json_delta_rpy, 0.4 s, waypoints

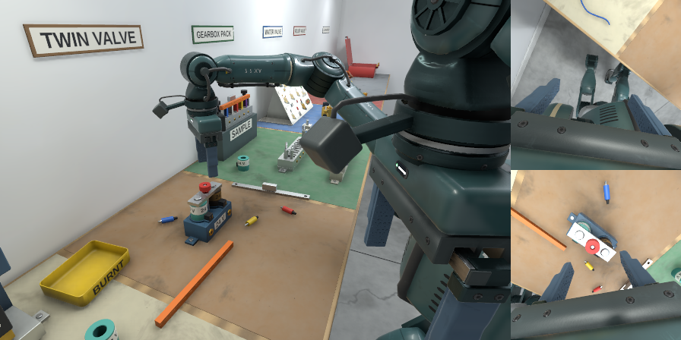R 503 -281 169, -1 -1 -100, 45 -90 0, 75. L 256 133 258, 0 0 -100, 0 -100 0, 110. Base. Camera 377 313 453, 2 -89 -45, -100 -3 0

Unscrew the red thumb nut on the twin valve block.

{"right": {"position": {"x": 5.0, "y": 5.9, "z": -16.5}, "rotation": {"roll": -0.1, "pitch": 0.0, "yaw": 0.3}, "grip": 0.45}, "left": {"position": {"x": 0.0, "y": 0.2, "z": -0.1}}, "base": {"forward": 0.4, "left": 0.2, "turn_left": 0.0}}
